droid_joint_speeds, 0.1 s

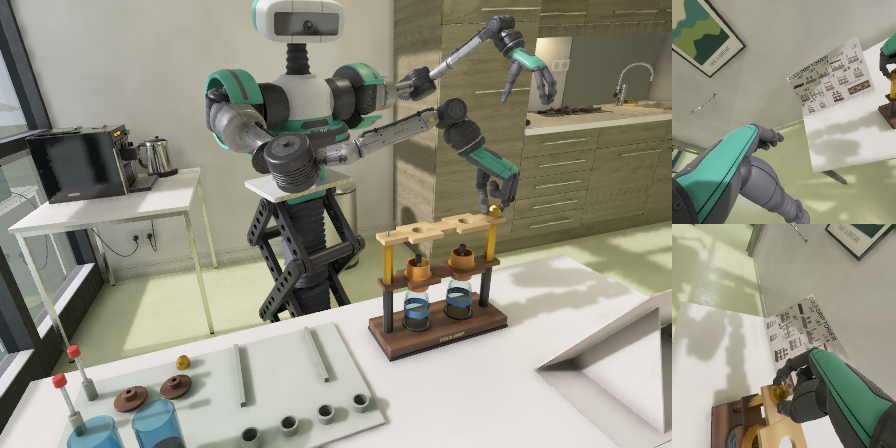R joints 74 4 -66 75 44 -74 33, 557 123 1019, -1 -1 -100, 87 50 -1, 6, tips 5 32 125, 27 60 126, 7 45 69, -10 41 62, -22 41 56. L joints 88 98 -56 103 93 -81 6, 410 489 1205, 0 0 -100, -100 1 0, 96, tips 15 12 123, 21 -106 124, 4 -106 125, -13 -107 122, -28 -104 102. Torso joints 307. Base. Camera 952 -597 1309, -74 55 -38, 62 79 -5

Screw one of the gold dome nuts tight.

[0.00, 0.00, 0.00, 0.01, 0.00, 0.00, 0.00, 1.00, 0.014, 0.009, -0.008, -0.015, 0.005, -0.019, 0.000, 0.000, 0.000, 0.000, 0.000, 0.000, 0.000, 0.000, 0.000, 0.00, 0.00, 0.00, 0.00, 0.00, 0.00, 0.00, 0.00, 0.000, 0.000, 0.000, 0.000, 0.000, 0.000, 0.000, 0.000, 0.000, 0.000, 0.000, 0.000, 0.000, 0.000, 0.000, 0.000, 0.000, 0.000, 0.00]
